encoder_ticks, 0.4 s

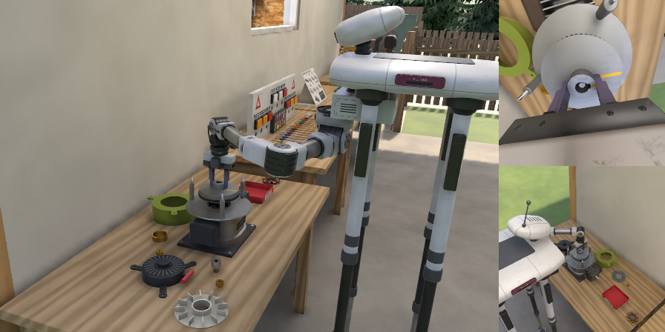R joints -81 91 86 123 87 93 47, 623 137 219, 0 0 -100, -100 -1 0, 44. Torso joints 672. Base. Camera -17 1576 850, 32 -89 -33, -94 -35 3
1126,3088,3026,3446,3037,3101,2586,44,672,0,0,2048

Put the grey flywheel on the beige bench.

1146,3163,2905,3445,2909,3159,2546,34,673,0,0,2048
